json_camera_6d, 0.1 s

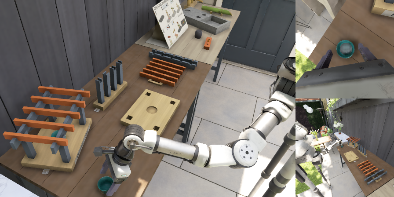R -147 296 849, -46 78 43, -38 -61 70, 82. Camera 828, 4 -76 -65
{"arm": {"position": [-0.147, 0.296, 0.849], "rotation": [-0.806, -0.156, -0.572, -0.376, -0.611, 0.697], "gripper": 0.082}}

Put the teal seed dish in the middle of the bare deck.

{"arm": {"position": [-0.150, 0.306, 0.857], "rotation": [-0.806, -0.156, -0.571, -0.376, -0.611, 0.697], "gripper": 0.082}}
